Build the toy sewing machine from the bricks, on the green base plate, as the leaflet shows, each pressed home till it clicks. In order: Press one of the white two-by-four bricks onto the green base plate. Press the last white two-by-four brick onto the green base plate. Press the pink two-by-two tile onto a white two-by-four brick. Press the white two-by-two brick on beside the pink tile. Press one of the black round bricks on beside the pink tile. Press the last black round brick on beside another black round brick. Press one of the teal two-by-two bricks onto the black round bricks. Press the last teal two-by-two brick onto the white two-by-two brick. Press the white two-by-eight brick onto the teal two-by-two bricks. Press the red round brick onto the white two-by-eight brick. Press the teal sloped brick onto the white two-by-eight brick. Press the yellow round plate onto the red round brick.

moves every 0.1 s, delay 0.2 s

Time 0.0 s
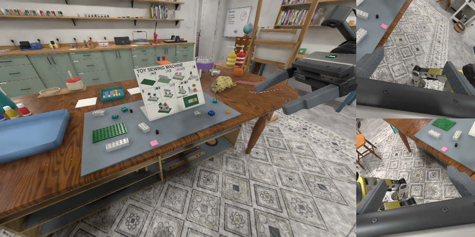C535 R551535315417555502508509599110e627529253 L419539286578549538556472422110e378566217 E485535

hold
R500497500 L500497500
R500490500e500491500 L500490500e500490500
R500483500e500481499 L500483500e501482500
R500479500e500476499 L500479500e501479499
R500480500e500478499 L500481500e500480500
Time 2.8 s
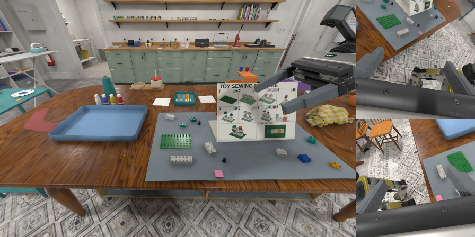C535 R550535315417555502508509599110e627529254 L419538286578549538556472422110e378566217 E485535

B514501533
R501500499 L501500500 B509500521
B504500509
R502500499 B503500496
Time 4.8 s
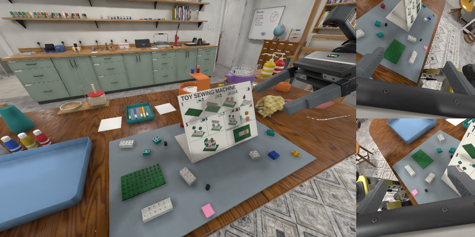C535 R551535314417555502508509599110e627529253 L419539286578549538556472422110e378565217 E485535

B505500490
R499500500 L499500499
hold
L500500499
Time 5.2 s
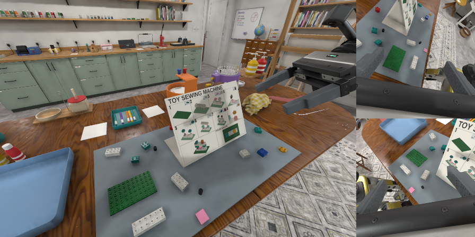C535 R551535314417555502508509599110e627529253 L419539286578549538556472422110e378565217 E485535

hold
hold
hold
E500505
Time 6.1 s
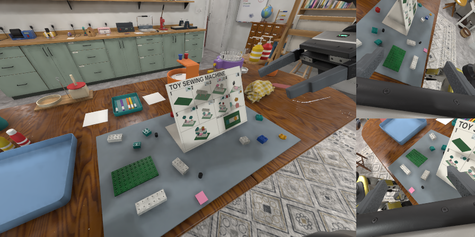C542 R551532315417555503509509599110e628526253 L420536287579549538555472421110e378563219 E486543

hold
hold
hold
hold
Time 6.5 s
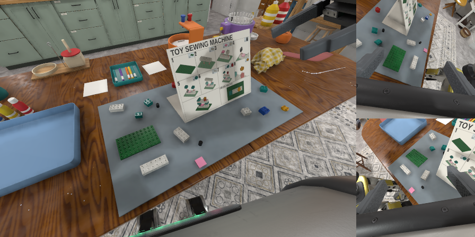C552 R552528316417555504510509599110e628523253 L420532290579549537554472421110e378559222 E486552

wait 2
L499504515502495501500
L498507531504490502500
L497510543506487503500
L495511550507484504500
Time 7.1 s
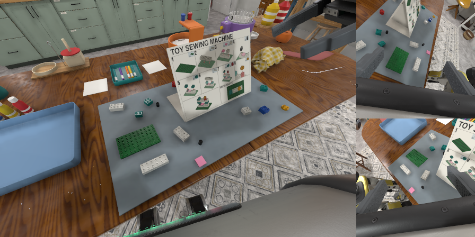C552 R552528316417555504510509599110e628523254 L420533295576549542559474423110e378559222 E486552

L494512553508483504500
L494512553508483504500
L494512553507482504500e508509521
L494510551507482503500
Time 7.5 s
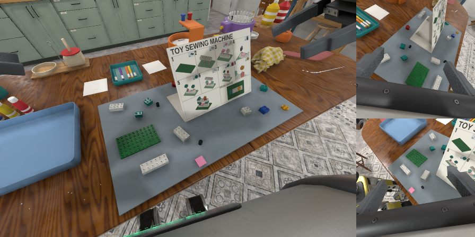C552 R552528316417555504510509599110e628523253 L418538316562548563576485437110e378560227 E486552

L496508542506486503500
L497507530505490502500
L498503516503494501500
L498501506501497500500
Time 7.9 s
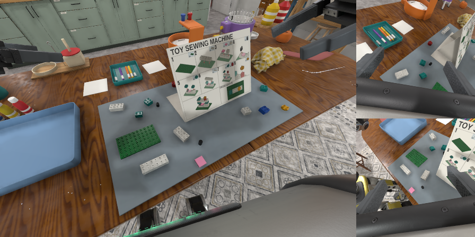C552 R552528316417555504510509599110e628523253 L416543336543544579589494454110e382563237 E486552

hold
hold
hold
B499500495
B495500482
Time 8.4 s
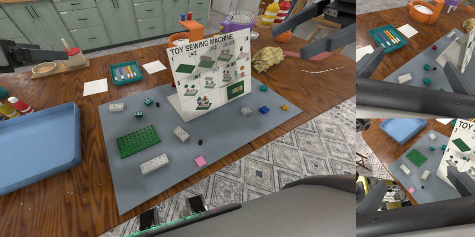C552 R552528316417555504510509599110e628523253 L415544339540543581591495458110e383564238 E486552

L501500500 B491500464
L502499500 B487501449
R502500499 B485501442
L501500500 B486501442
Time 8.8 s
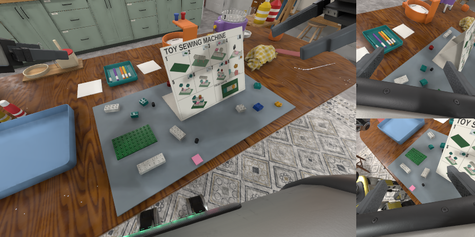C552 R552528316417555504510509599110e628523253 L416544339540543581591495458110e383564238 E486552

B488500450
B491500463
L499500500 B495500482
R498500501 L498500499
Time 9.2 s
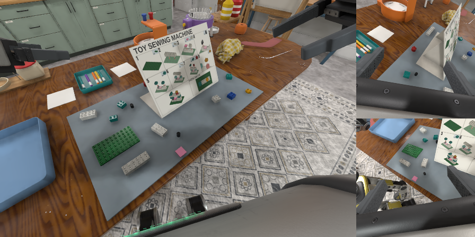C552 R553528316417555504510509599110e628523253 L416544339540543581591495458110e383564239 E486552

hold
L499500500
hold
hold
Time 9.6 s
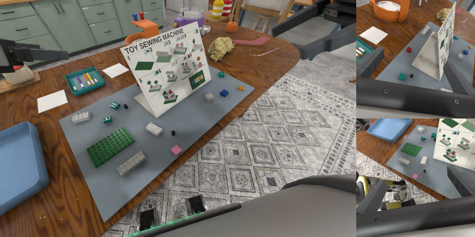C552 R552528316417555504510509599110e628523253 L416544339540543581591495458110e383564238 E486552

hold
L497508500497503501460
L493518500494507503460
L490525501492510505464
L488529501491512506500
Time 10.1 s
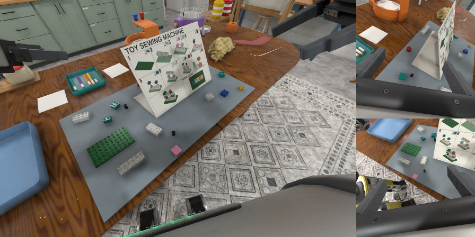C552 R552528316417555504510509599110e628523253 L415545339541544580590495456090e383564239 E486552

L487531501490513506500
L487531501490513507500
L486531500491512508500
L486531500492512508500
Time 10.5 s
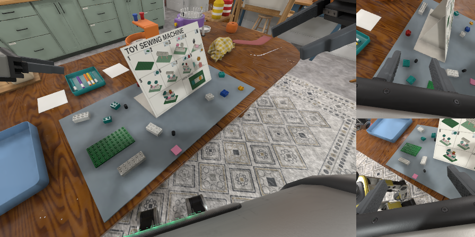C552 R552528316417555504510509599110e628523253 L410557339550558565581495442054e383562242 E486552

L486531501492512509500
L485530501492512510500
L485530500493513510500
L485530500494513510500
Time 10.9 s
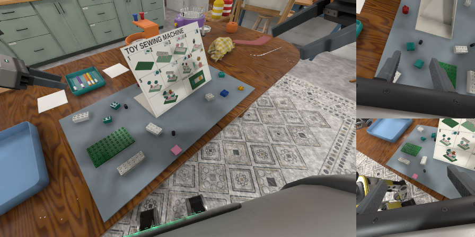C552 R552528316417555504510509599110e628523253 L404571340552572546569496428054e385560249 E486552

L485530501494512511500
L484530501495512511500
L484532501496513511500
L486535501496512510500
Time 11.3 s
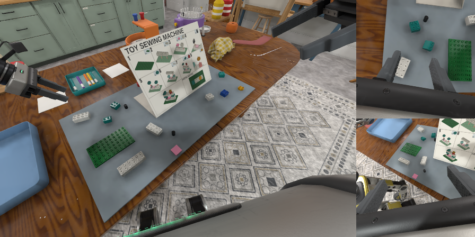C552 R552528316417555504510509599110e628523253 L397584340548583528554497416054e387556256 E486552

L490532502498508508500
L494526501499504505500
L497515500
hold
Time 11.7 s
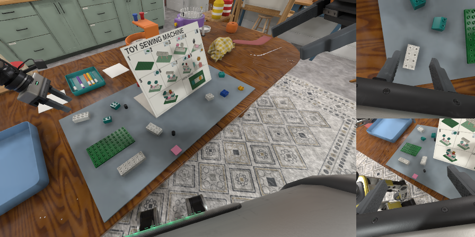C552 R552528316417555504510509599110e628523253 L391599340539591516539499408054e392555263 E486552

L500501500
hold
hold
hold
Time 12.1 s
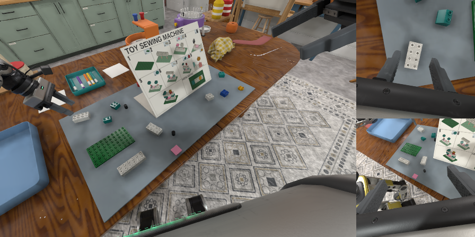C552 R552528316417555504510509599110e628523253 L390603340538591515538500408054e392556264 E486552

L502513501500501500500
L504526503
L503529503
L501523501
L500516500
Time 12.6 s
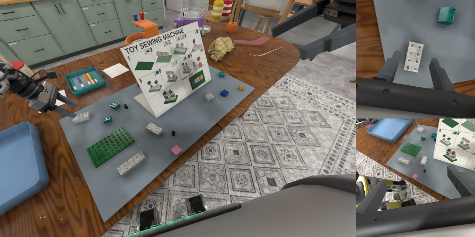C552 R552528316417555504510509599110e628523253 L391609341538591515537499407054e394557265 E486552

L500511500500500501460
L500506500500500501460
L500503500500500500460
L500501500500500500490
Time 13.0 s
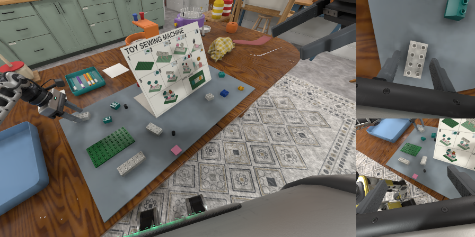C552 R552528316417555504510509599110e628523253 L391617341538591515537500407052e396559266 E486552

L500501500500500500490
L500501500500500500490
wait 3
L501488499
L503474498500499500500
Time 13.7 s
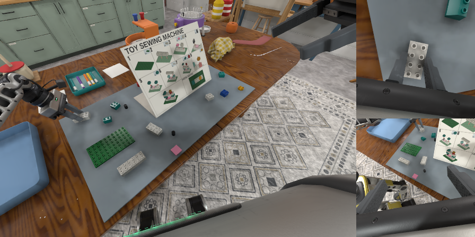C552 R552528316417555504510509599110e628523253 L391617341537592515537500407031e396559266 E486552

L511465494501497500500e486502483
L520465488500496499500e486507477
L530478481500494499500
L539493477500492499500
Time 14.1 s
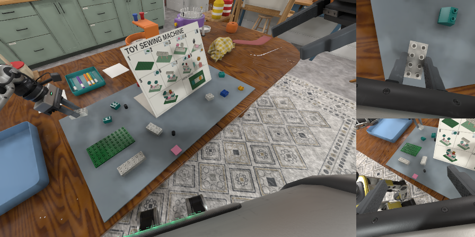C552 R552528316417555504510509599110e628523253 L394608340537592516539500408031e393559262 E486552

L543501475500492499500
L543503474499492499500
L542503474499491499500
L542503475500491499500
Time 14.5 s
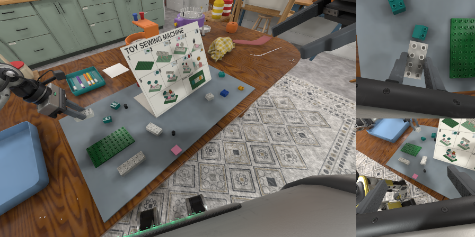C552 R552528316417555504510509599110e628523254 L409602331535591520549501413031e387565248 E486552

L542503475500491500500
L541505475500492500500
L535513479500493499500
L526520484500495499500
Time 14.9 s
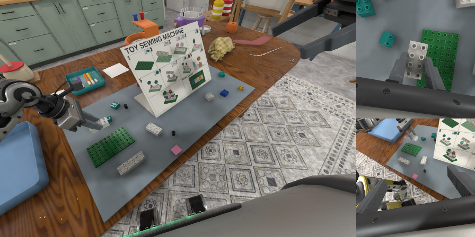C552 R552528316417555504510509599110e628523254 L428603319532592525561501420031e386569240 E486552

L515520491
L506516497499499500500
L501509500
hold
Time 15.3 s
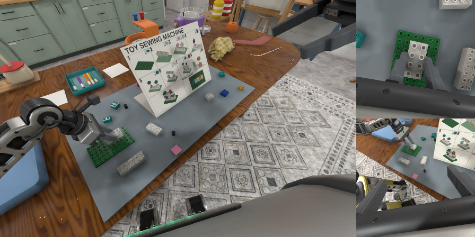C552 R552528316417555504510509599110e628523253 L440610312530591527566500425031e388573235 E486552

L500501500
hold
hold
hold
L502500501
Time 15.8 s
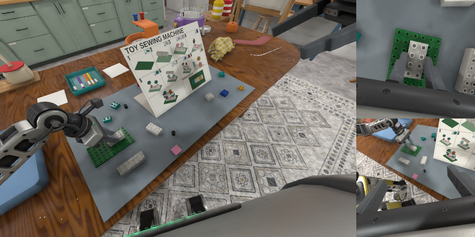C552 R552528316417555504510509599110e628523253 L440613312530592527567500426031e388574235 E486552

L503501503
L502502503
L501503501e503504499
L500503500
L500504500
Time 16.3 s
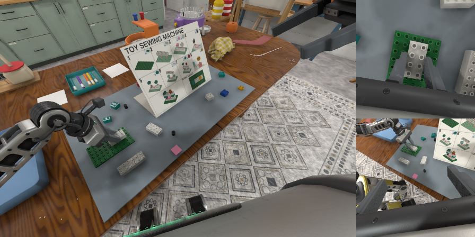C552 R552528316417555504510509599110e628523253 L441613313530592527567500426031e389575236 E486552

L500507500
L500510500
L500514499499500501500
L500517499
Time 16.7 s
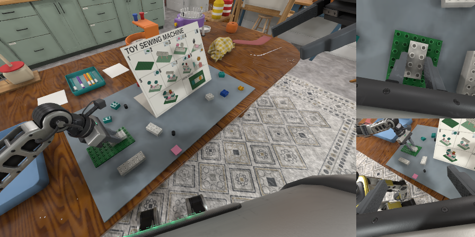C552 R552528316417555504510508599110e628523254 L441615313530591527567500426031e390576236 E486552

L500516499
L499514499
L499508499
L500502499499499500500
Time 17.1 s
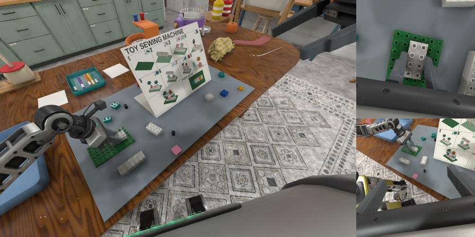C552 R552529316417555504510508599110e628523254 L441616313530591528567501426031e390576236 E486552

L500500499
L500500499499500500500
hold
hold
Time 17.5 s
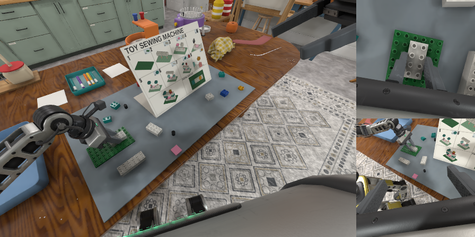C552 R552528316417555504510509599110e628523253 L441615313530591528567501426031e390576235 E486552

L500500500499500500514
hold
L500500501500500500500
hold
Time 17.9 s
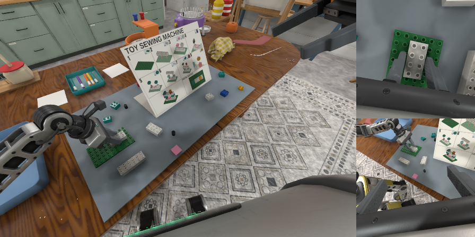C552 R552528316417555504510509599110e628523253 L441616313530591527567500426045e390576235 E486552

L500498500
L499485499
L498469499500499500500
L495457497501498499500
L490451494501497499509
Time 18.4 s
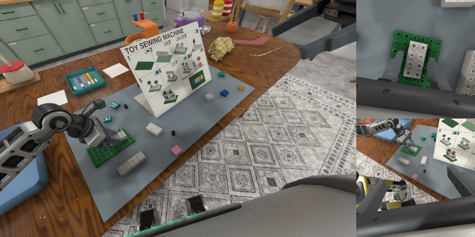C552 R552528316417555504510509599110e628523253 L441613313530591527567500426045e389575236 E486552

L485449490502495498500
L482451487502493497500
L479452486502492497500
L478452486503492498500e486478484
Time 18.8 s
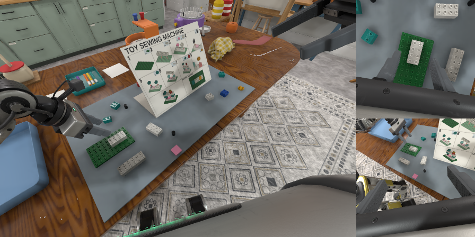C552 R552528316417555504510509599110e628523253 L437592310530590531571500429054e384568236 E486552

L478453486503492498500e487478483
L478453486503492497500e488476483
L477453486503493497500e490475483
L477453486503493498500e491476483
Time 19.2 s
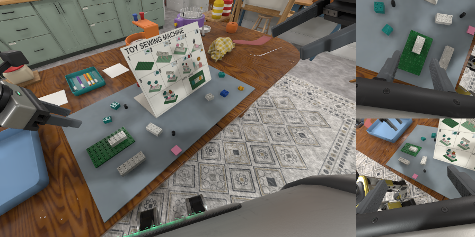C552 R552528316417555504510509599110e628523253 L427571304529587539579500439054e377557229 E486552

L477453486503492498500e493477485
L478454487503492498500
L482462489503493498500
L487472492502495499500
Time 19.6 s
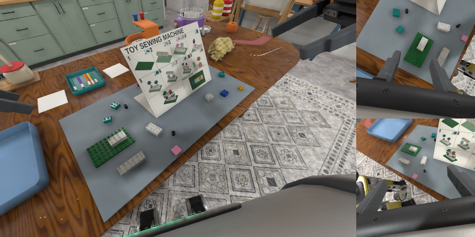C552 R552529316417555504510509599110e628523253 L417549297528584547586500449054e373546221 E486552

L493485496
L498496499
hold
hold
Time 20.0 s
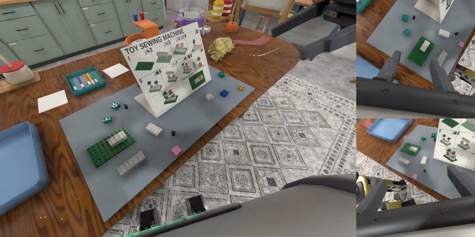C552 R552529316417555504510509599110e628523253 L411536293525582551589500455054e372541219 E486552

hold
R499502501
R498506502499500498500
R496512504497500496500
R493518507495500495500
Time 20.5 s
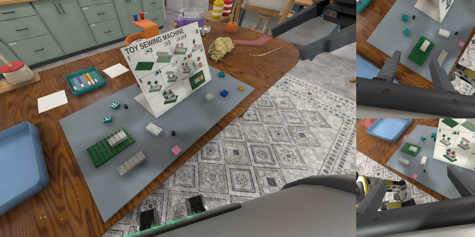C552 R552529316417555504510509599110e628523253 L411537293525582551589500455054e372541219 E486552

R491525509494500493500
R489531510494500491500
R486535511493500489500
R483538512493500488500
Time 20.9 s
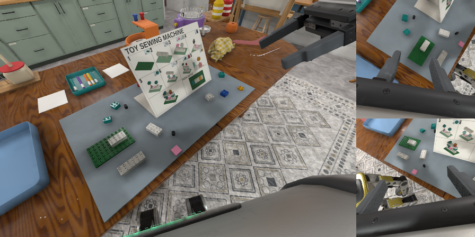C552 R549537319421562500511514598110e627525260 L411537293525582551589500455054e372541219 E486552

R480542512494501487500
R478544512495502486500
R475545511496502486500
R471545510497503486500
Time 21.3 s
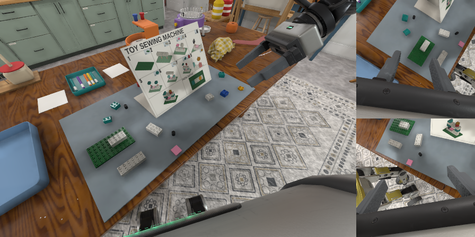C552 R542554324434574493515522596110e623532275 L411537293525582551589500455054e372541219 E486552

R467544509499504486500e471526535
R464541508501505488500e468528532
R462537506503505490500e465528528
R460533504504506491500e462527525
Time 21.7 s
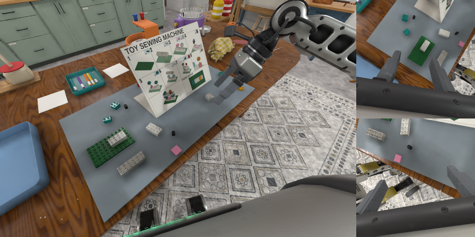C552 R529574329451587491524523594110e612543291 L411537293525582551589500455054e372541219 E486552

R457529502505507493500e461527521
R456524500506507495500e460527516
R456519497507507497500e460525512
R456514495507507499500e462523508
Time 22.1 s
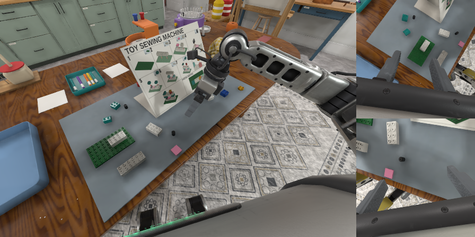C552 R511589331463593499535515593110e595555302 L411536293525582551589500455054e372540219 E486552

R459510494507506501500e464521505
R462506494507506502500e468517503
R466502493506506503500e471515501
R471500493504506504500e475512499
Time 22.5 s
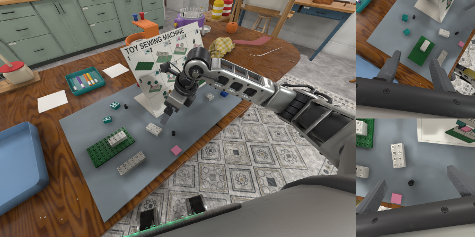C552 R492596329466593512544505590110e578566306 L411536293525582551589500455054e372540219 E486552

R476499493503505503500e480510498
R482499494503503503500e484507498
R488499496502502502500e490505499
R494499498501501501500
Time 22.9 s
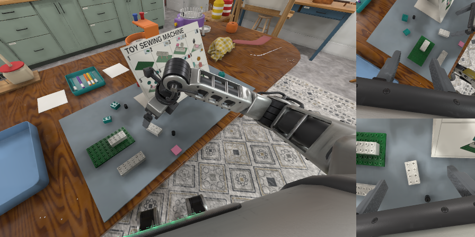C552 R478596326463590522552501585110e566571306 L411536293525582551589500455054e372540219 E486552

R498499500
hold
hold
R500513499500500500460
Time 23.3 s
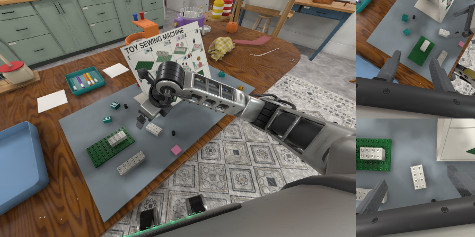C552 R475596325462589524554500584110e563572306 L411536293525582551589500455054e372540219 E486552

R501526499500500500460
R501535499500500500460
R500537500500500500482
R500532500
